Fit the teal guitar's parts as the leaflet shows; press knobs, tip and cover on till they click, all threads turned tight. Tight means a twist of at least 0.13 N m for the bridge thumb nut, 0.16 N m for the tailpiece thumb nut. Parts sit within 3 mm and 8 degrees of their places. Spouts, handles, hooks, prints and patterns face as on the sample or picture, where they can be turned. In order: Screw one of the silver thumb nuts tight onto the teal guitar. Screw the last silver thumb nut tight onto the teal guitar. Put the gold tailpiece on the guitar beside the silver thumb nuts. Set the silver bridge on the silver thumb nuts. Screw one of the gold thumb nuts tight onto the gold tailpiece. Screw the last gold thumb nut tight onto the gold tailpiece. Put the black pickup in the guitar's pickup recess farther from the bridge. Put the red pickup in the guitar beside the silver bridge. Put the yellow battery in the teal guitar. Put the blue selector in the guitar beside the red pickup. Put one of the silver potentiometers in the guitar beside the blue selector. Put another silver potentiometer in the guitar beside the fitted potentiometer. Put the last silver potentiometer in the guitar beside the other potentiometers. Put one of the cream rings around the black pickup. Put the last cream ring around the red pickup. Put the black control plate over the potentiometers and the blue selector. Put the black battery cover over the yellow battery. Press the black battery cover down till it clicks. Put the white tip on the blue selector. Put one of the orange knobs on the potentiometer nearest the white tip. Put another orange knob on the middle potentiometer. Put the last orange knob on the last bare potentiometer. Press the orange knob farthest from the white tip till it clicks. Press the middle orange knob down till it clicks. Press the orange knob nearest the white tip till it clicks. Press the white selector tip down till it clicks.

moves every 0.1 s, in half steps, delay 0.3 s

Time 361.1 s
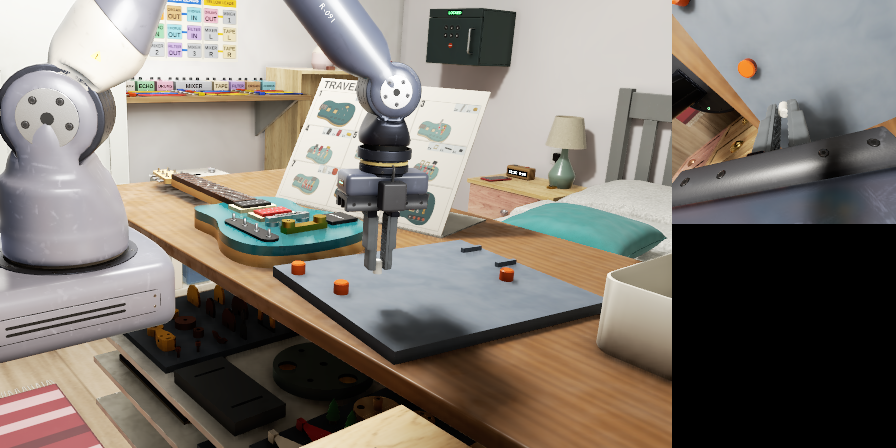C515 R520569461500600500596500528011e471444453

R437502583
R438502583
R434504585
R435504583
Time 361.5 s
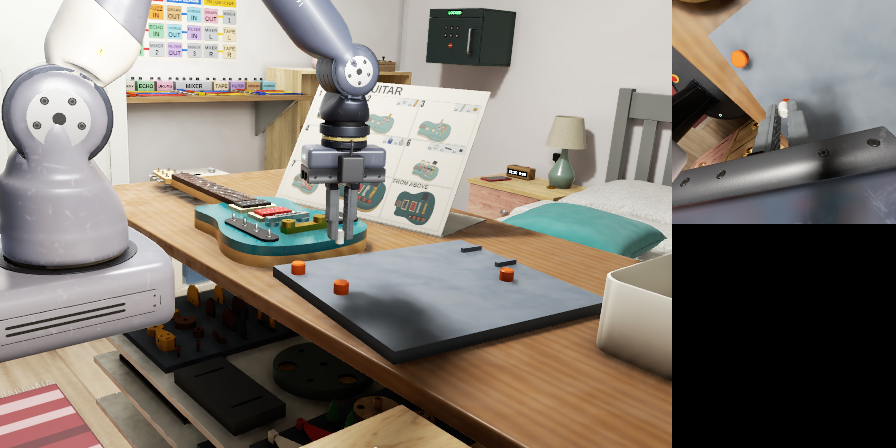C515 R507565478500600499596500528011e460439460

R436504582
R438502583
R438502583
R437504584
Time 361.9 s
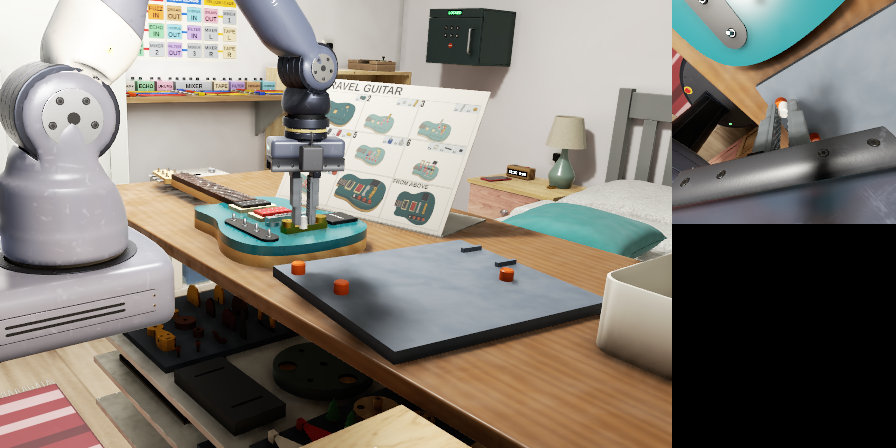C515 R493565496500600499596500528011e454439468

R437504584504500502500
R437504584
R437506584
R439512579
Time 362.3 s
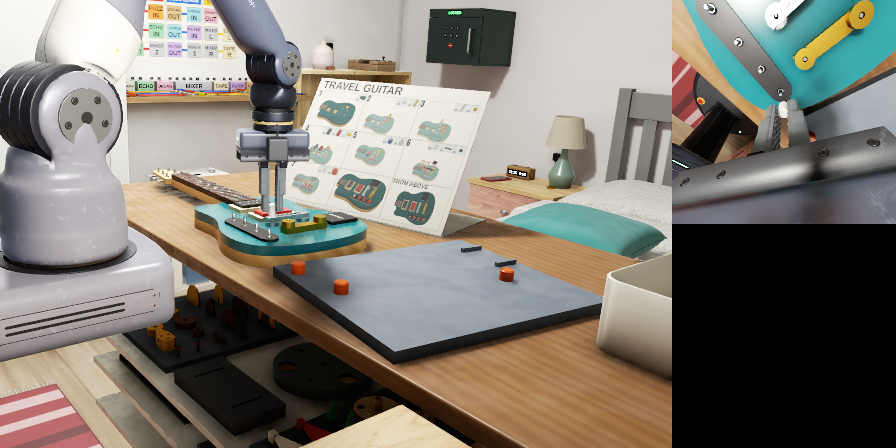C515 R479565514500600499596500528011e448439476

R447516569
R460522552
R477524531
R491518513
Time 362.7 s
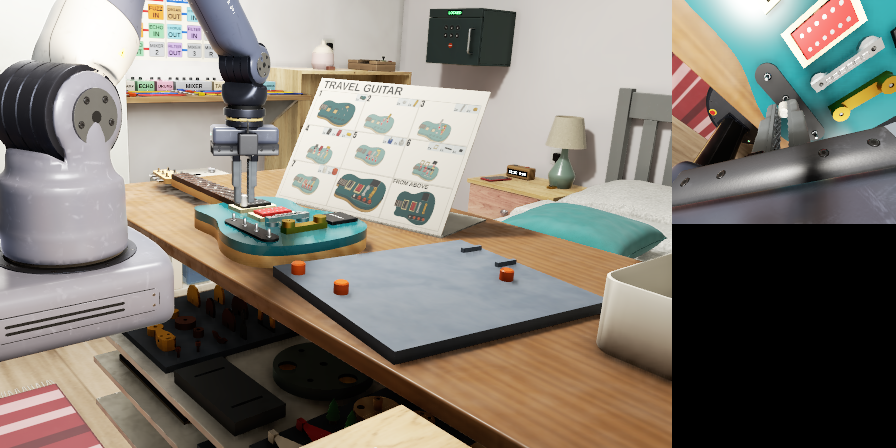C515 R465567531500600500596500528011e443442485

R498510504
R499504502
hold
hold
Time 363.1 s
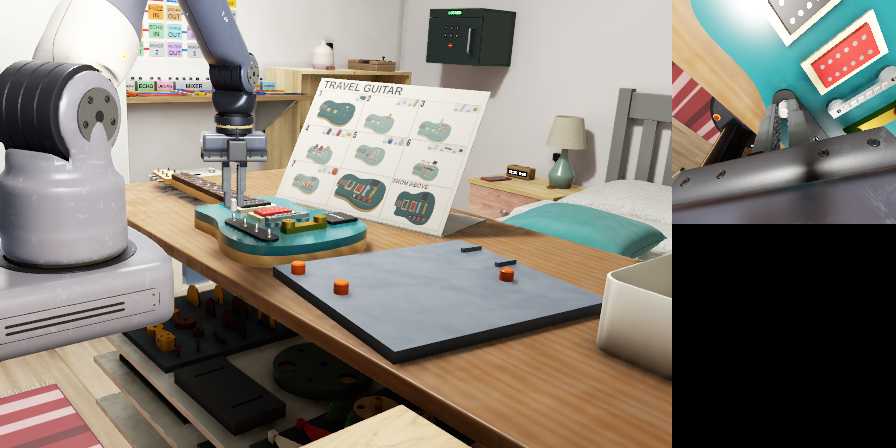C515 R461570537499600500596501528011e442445492

R498504499
R499506497
R499508497
R498508499
R497510501
